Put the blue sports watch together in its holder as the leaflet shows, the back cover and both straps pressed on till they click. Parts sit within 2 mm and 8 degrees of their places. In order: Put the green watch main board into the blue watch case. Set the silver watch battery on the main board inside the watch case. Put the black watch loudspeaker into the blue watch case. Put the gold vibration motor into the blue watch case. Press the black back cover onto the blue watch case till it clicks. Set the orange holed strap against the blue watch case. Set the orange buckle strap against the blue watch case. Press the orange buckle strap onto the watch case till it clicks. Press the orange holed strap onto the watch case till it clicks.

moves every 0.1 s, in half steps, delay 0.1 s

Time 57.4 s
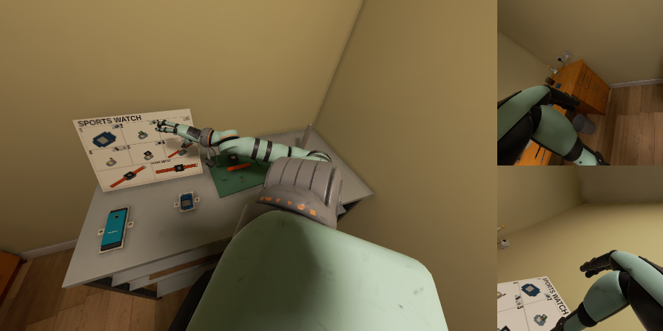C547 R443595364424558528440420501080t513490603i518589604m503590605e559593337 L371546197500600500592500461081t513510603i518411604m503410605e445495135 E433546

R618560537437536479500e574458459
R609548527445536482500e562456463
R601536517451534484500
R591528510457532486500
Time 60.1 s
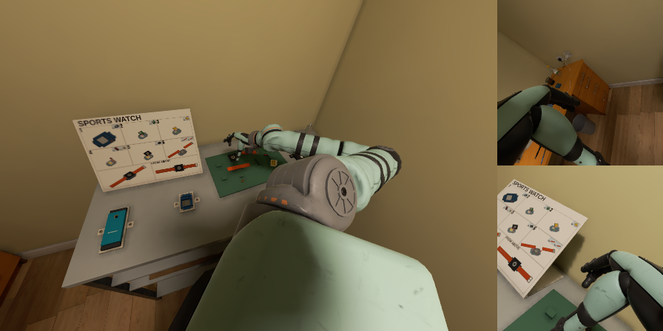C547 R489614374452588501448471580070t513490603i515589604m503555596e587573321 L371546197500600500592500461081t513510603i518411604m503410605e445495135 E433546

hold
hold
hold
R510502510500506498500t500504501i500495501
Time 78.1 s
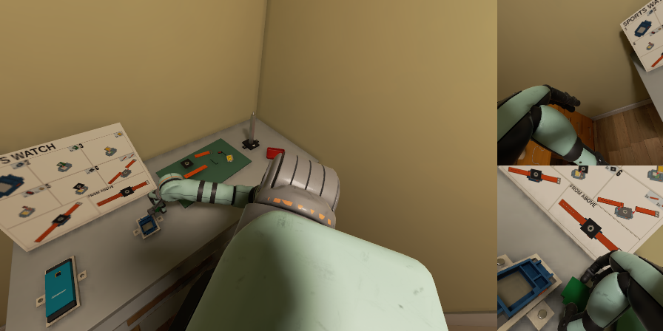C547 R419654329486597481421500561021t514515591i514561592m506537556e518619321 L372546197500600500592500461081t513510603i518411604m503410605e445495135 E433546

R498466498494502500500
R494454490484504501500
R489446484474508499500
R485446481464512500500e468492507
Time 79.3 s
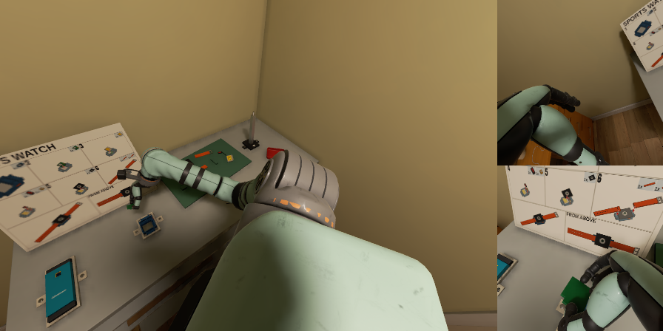C547 R410631317478564427438548561021t514515591i514561592m506537556e504617322 L372546197500600500592500461081t513510603i518411604m503410605e445495135 E433546

R483476475458514500500
R483476473458516500500
R483476473456516500500e485508479
R483476475456514500500e485508477
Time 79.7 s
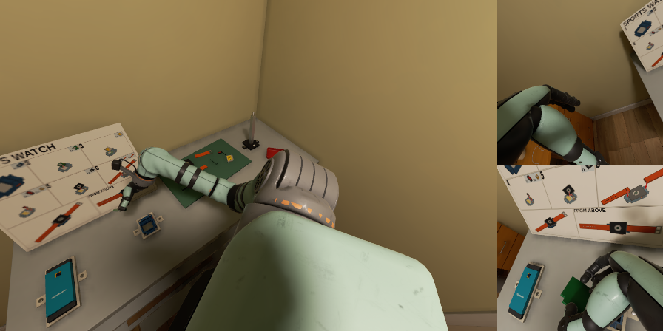C547 R406625310469538413445568549021t514515591i514561592m506537556e501617319 L372546197500600500592500461081t513510603i518411604m503410605e445495135 E433546

R483476473456514500500e487508477
R483476471456516500500
R483478471456516498500
R483478471456516498500
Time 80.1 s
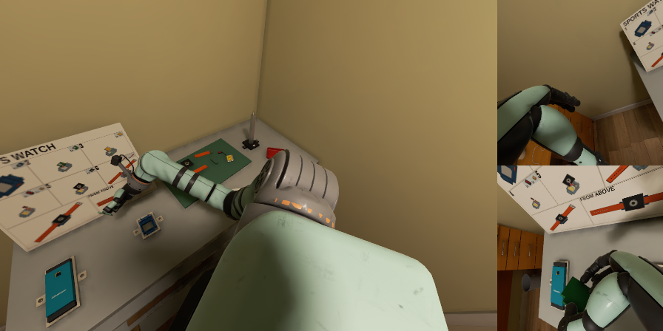C547 R401619304459508409451582529021t514515591i514561592m506537556e498619314 L372546197500600500592500461081t513510603i518411604m503410605e445495135 E433546

R483478471456514500500e501506484
R483478471458514500500e506506490
R483478469458516500500e508506492
R482478467456516500500e510506494
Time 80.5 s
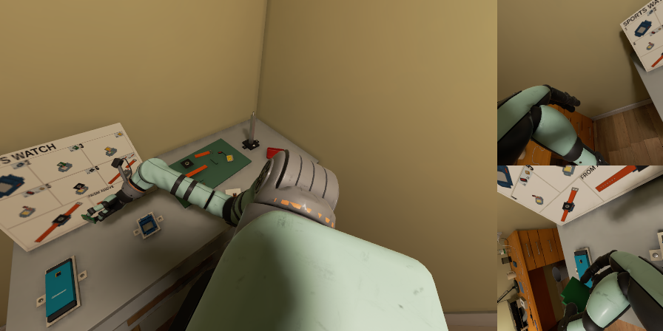C547 R397614298449480416455589505021t514515591i514561592m506537556e498620310 L372546197500600500592500461081t513510603i518411604m503410605e445495135 E433546

R483478469456514500500e510504496
R485478471460514500500t499503499e508502498
R485480473464512500500t500504499i501495498m500500499e506502498
R489482476472510499500m500501498e502504492
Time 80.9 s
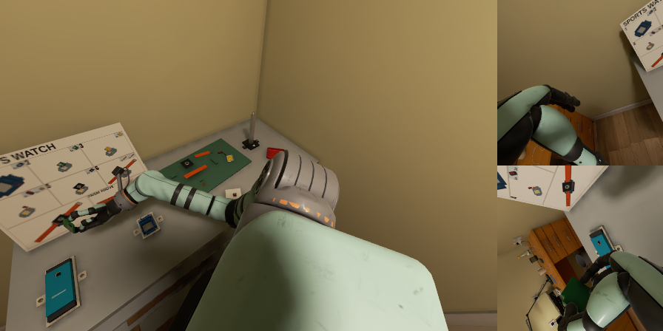C547 R392609291440456433456588481021t514515591i514561592m506537556e501621309 L372546197500600500592500461081t513510603i518411604m503410605e445495135 E433546

R491486480478508499500t499502499i500496499m500500499e500504492
R493488484486504501500m500500501e498500500
R496490490492502500500e498498504
Rt500502499e500498504
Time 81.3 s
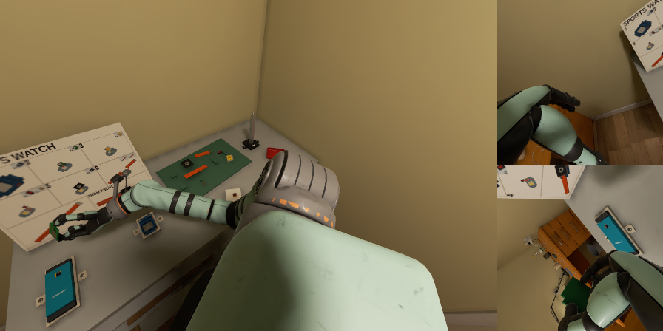C547 R389605287436446445456584469021t513515591i514562592m506537555e501622308 L372546197500600500592500461081t513510603i518411604m503410605e445495135 E433546

hold
R504496500500500500500
hold
R502498500
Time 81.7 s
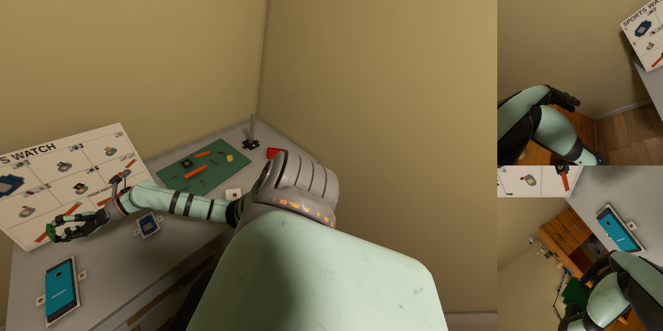C547 R389605286435445447456584468021t514515591i514562592m506537556e501622309 L372546197500600500592500461081t513510603i518411604m503410605e445495135 E433546

hold
Li499500500m500506500
Li498500500m500528495
Li496500500m501547477
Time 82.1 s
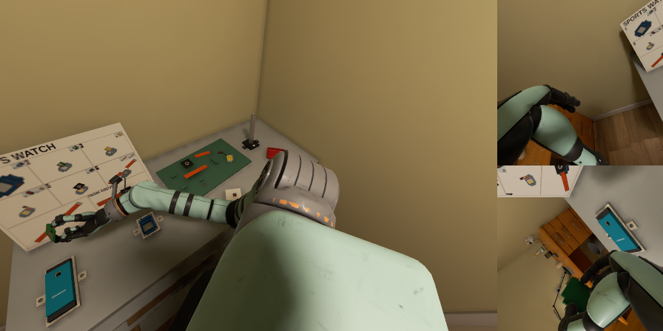C547 R389605286435446447456584468021t514515591i514562592m506537556e501622309 L372546197500600500592500461081t513510603i517411604m503415605e445495135 E433546

Li496500500m502542464
Lm503523467
hold
hold
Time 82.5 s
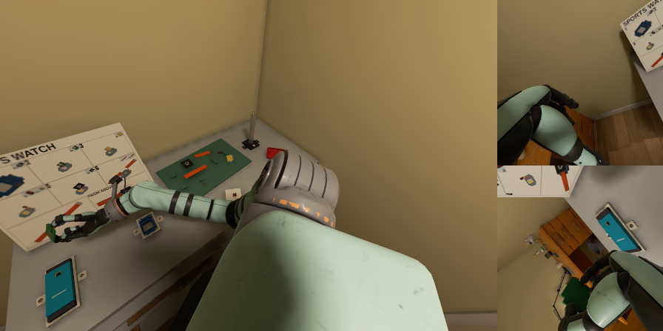C547 R389605286435446447456584468021t514515591i514562592m506537556e501622309 L372546197500600500592500461061t513510603i513412604m505463569e445495135 E433546

Lm500500495
hold
L502496496502500500500
L497498488504498500500
